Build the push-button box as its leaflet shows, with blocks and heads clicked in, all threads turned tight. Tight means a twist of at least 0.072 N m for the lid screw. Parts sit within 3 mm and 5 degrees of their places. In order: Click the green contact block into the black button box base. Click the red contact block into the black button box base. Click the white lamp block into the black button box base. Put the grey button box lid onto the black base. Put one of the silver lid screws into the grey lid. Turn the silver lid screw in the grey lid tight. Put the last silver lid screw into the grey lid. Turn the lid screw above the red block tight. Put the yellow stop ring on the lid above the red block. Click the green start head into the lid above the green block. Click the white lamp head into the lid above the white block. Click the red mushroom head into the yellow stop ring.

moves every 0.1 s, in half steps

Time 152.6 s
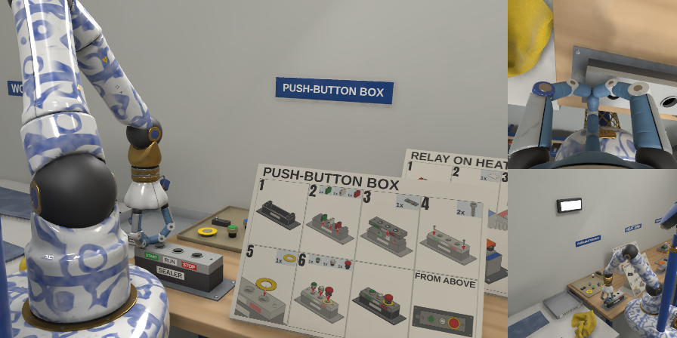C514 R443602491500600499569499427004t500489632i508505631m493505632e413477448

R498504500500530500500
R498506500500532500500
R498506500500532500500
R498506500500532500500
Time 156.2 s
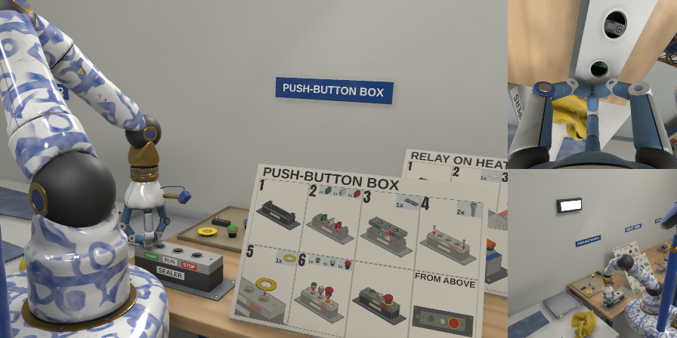C514 R442601491500600498436499423004t500489632i509505631m493505631e397487450

Rt500498500i502500500m499500500
R502504500500498500500t500497500i503501500m498501500
R502502502500492500500t500497500
R502502502500458500500t500497501m498501501e510494501
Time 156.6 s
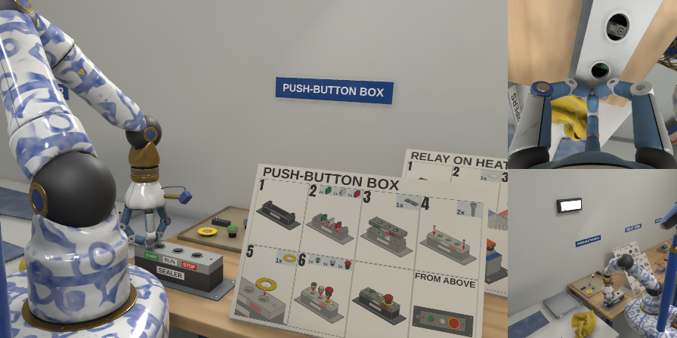C514 R443602491500600498439499420008t500487631i511506631m491506631e397487450

R502502502500420502500t500497501
R500500500500398502500i501501501
R500500500500392502500t500498502
R500502500500392502500
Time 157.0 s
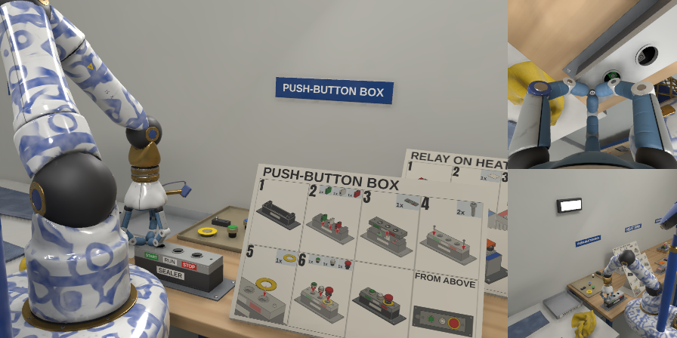C514 R443602491500600498501498400011t500485631i511507631m490506631e404482449

R500502500500394502500
R500502500500394502500i502500501
R500504500500394502500
R500504500500392502500t500498502
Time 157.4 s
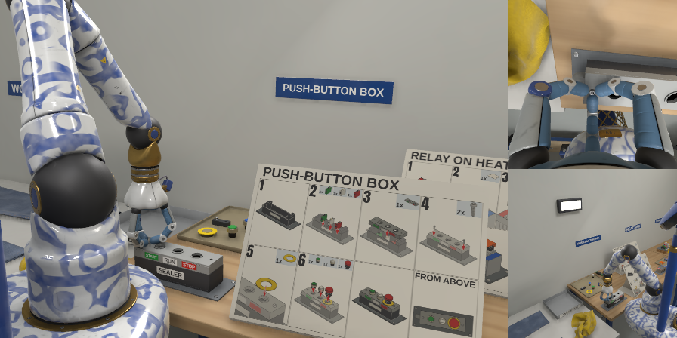C514 R443602491500600499571499430011t500485631i512507631m490506631e413477448

R500502500500392502500
R500502500500394502500m500501500
R500502500500400502500i502500501e528494500
R500504500500436502500
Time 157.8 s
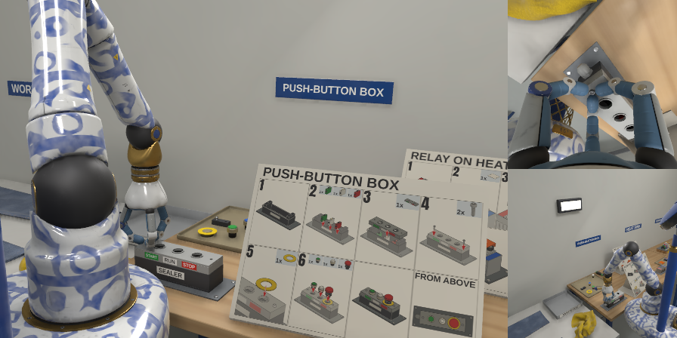C514 R443602491500600499600500498012t500485632i512507632m490507631e421475448

hold
R500504498500496500500
Rt500501501i499500501m501499501
Rt500504501i497499501m503498501
